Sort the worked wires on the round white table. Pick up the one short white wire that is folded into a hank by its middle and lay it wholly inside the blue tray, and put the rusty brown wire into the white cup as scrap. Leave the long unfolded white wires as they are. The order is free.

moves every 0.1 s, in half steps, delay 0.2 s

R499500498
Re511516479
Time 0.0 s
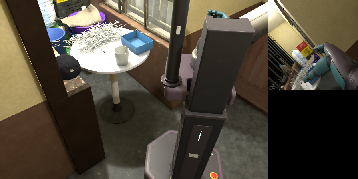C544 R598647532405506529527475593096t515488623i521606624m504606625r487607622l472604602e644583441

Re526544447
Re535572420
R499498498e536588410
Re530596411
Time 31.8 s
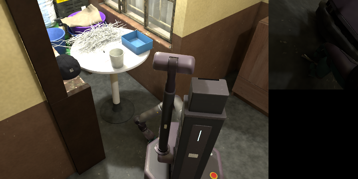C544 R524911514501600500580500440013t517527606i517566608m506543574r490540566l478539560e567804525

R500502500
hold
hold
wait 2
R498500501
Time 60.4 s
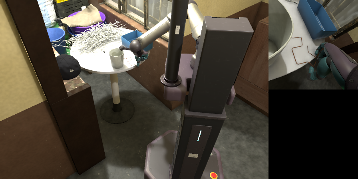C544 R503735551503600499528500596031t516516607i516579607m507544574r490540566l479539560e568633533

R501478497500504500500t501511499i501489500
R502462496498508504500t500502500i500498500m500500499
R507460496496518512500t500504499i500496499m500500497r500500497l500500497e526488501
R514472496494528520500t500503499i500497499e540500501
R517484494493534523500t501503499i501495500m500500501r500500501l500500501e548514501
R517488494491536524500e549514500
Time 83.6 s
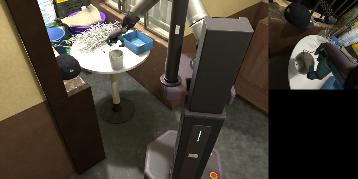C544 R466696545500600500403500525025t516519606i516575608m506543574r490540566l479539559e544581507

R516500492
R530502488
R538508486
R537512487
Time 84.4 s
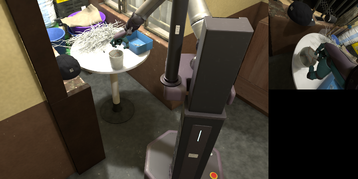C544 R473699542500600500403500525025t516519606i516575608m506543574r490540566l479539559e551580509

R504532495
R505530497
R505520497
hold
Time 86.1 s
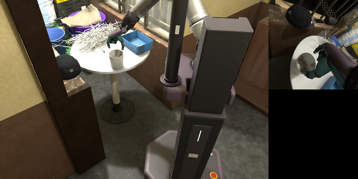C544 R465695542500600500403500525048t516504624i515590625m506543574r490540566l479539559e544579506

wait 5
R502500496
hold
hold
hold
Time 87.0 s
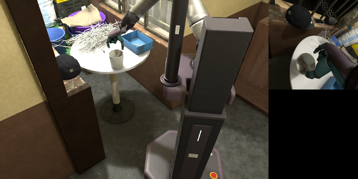C544 R465695542500600500403500525049t515503624i515590625m506543574r490540566l479539559e544579506

hold
Rt500499500i501503500m500500504
Rt500494501i503508501m499503521r500498512l501498505
Rt500489500i504509501m498525542r498509538l501500526
Rt500488499i505508500m498549544r495539553l497524546
Rt500492498i504507498m499557527r496564540l492559538
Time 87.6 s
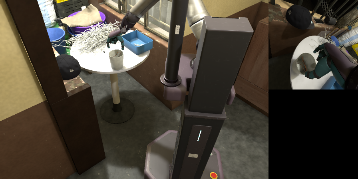C544 R465695542500600500403500525053t515501625i516595625m506543582r490539569l479539560e544579506

Rm500533510r498549517l492562515
Rm500519500r502525501l496537498
Ri500504499r502512498l500513495
Rl501505498
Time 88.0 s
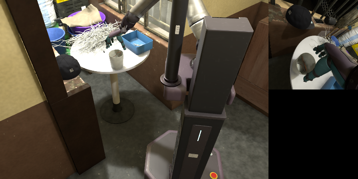C544 R465696542500600500403500525096t515489623i521602625m504599626r486595624l472589608e544579506

Rl500504498
hold
hold
hold
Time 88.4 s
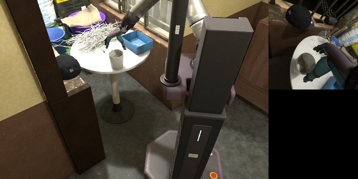C544 R465695542500600500403500525096t515488623i521604625m504606625r488606622l472603603e544579506

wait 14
R502514499
R502532499
R502542499
R502542496
R502536496
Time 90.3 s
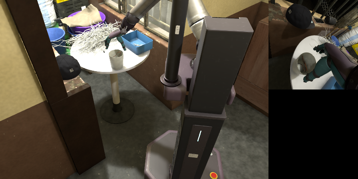C544 R465698542500600500403500525096t515488623i521605625m504606625r488606622l472604602e544581507

R502530496
R502528499
R502526499
hold
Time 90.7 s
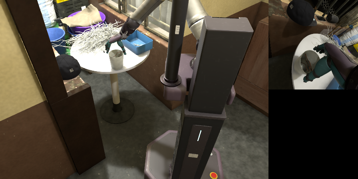C544 R465705542500600500403500525096t515488623i521605625m504606625r488606622l472604602e544586512

R502506499
hold
hold
Rt500508501i500495501m500495500r500495500l501496502
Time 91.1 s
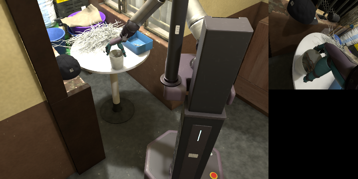C544 R465709542500600500403500525096t515488623i521605625m504606625r488606622l472604602e544589514

hold
Ri500499500m500495500r500495500l500496502
Rt500502501i500503499m500495500r500496500
Rt500507502i500501500m500499500l499500500
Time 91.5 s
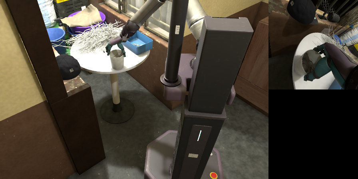C544 R465709542500600500403500525094t515492623i521601626m504602625r488602622l473598605e544589514

Rt501512502i500498500
Rt501511502i500497501m500501500
Ri500496501m500498500r500499500
Rt500506501
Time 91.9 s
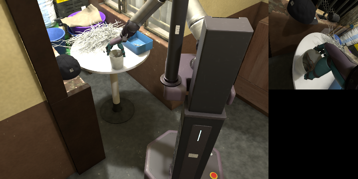C544 R465709542500600500403500525090t515497625i521603625m504601625r488598622l472596607e545589514

Ri499494502
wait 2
R505492501
R510488508
R519486519
R526492527e510498501
R530494531e515500505
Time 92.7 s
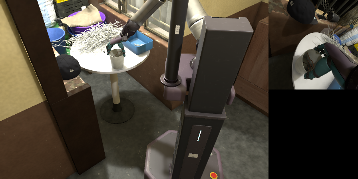C544 R466708543500600500403500525090t515497625i521603625m504601625r488598622l472596607e545589514

R530496531t499506501
R528498527
R521504520
R516506514
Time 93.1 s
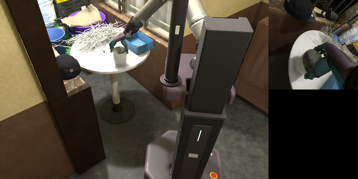C544 R471707549500600500403500525090t515496625i521603625m504600625r488598622l472596607e548588515

R510508508
R505506501
hold
hold
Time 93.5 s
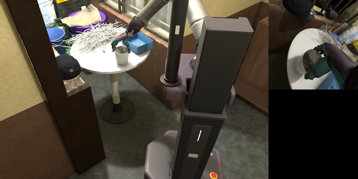C544 R474708552500600500403500525090t514496625i521602625m504600625r488598622l472596607e550590516

Rt500505500i500496501
Rt500502500i500499500m500499500l500501500
Rt500499500i500501500m500501500r500501500
R502498499t500497500i500502499m500504500r500504500l500503499
Rt500495500m500506500r500506500l500504498
Rt501493499i500502500r500507500l500507496
Rt501495499r500505500
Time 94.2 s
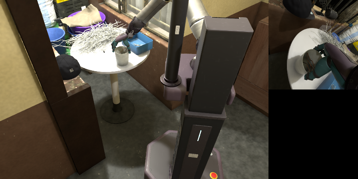C544 R474709552500600500403500525093t514494624i521603625m504602625r488599622l472598606e550590517

hold
hold
R499498498
R497496499
R497486499i500501500
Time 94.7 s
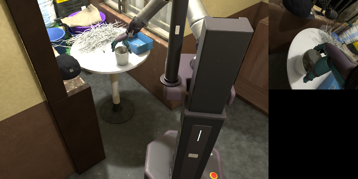C544 R474709552500600500403500525096t515488623i521605624m504606625r488607622l473602604e550590517

R499470498
R501454497
R502440496
R513416490
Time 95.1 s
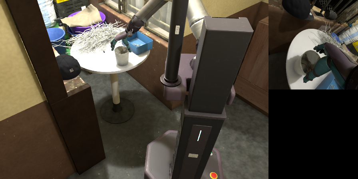C544 R473706552500600500403500525096t515488623i521606624m504606625r488607622l473602604e550589516

R524396481
R540388469
R547394462
R544414464
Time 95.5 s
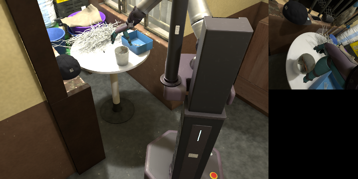C544 R475690550500600501403500525096t515488623i521606624m504606625r488607622l473602604e552579508

R534436472
R520464483
R510484489
Re493496492
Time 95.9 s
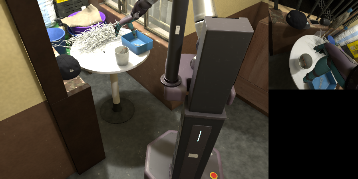C544 R483676544500600501403500525096t515488623i521606624m504606625r488607622l473602604e558566497

hold
hold
hold
R502498499
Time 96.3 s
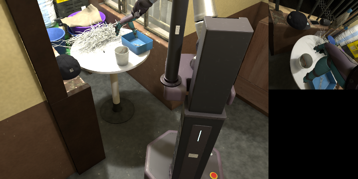C544 R483675544500600500403500525096t515488623i521606624m504606625r488607622l473602604e559564495

hold
hold
hold
hold
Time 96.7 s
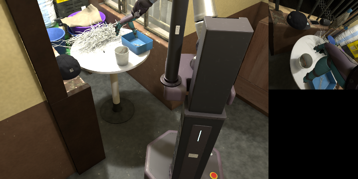C544 R483675544500600500403500525096t515488623i521606624m504606625r488607622l473602604e558564495

hold
hold
hold
hold
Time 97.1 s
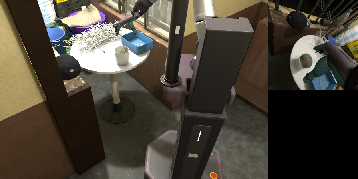C544 R483675544500600500403500525096t515488623i521606624m504606625r488607622l473602604e558564495

done
